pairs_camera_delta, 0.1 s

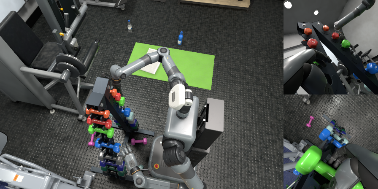R -211 36 1454, -19 98 -10, 16 13 98, 55, tips 17 11 124, 27 82 125, 6 83 124, -22 144 97. L -97 387 1355, -37 -26 89, 31 87 38, 96, tips 16 13 121, 29 -106 123, 6 -107 124, -18 -107 121. Base. Camera 2234, -4 -51 -86

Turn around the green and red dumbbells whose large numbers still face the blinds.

R: position x=+1 y=-5 z=+1 grip=-2 thumb thumb_x=+0 thumb_y=+2 thumb_z=+0 index index_x=+0 index_y=-2 index_z=+0 middle middle_x=+0 middle_y=-2 middle_z=+0 ring ring_x=+2 ring_y=-19 ring_z=+11 | L: position x=-1 y=+0 z=+0 rotation rx=+0.2 ry=+0.1 rz=-0.1 thumb thumb_x=+0 thumb_y=-6 thumb_z=+1 index index_x=+0 index_y=+5 index_z=+1 middle middle_x=+0 middle_y=+2 middle_z=+0 ring ring_x=+0 ring_y=+2 ring_z=+0 | base forward=+0 left=+0 turn_left=+0.0
